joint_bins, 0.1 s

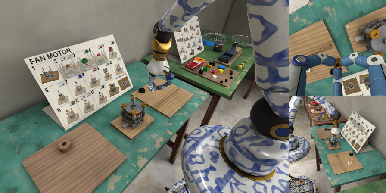R joints -29 24 -33 115 17 46 -60, 467 14 128, 0 -1 -100, 68 73 0, 11, tips 0 -13 131, 12 7 131, -12 6 132. Torso joints 510. Base. Camera 65 449 542, 58 -54 -62, -63 -77 8

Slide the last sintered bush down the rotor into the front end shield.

120 126 132 124 122 133 131 0 128 128 128 128 128 128 128 128 128 128 128 128 128
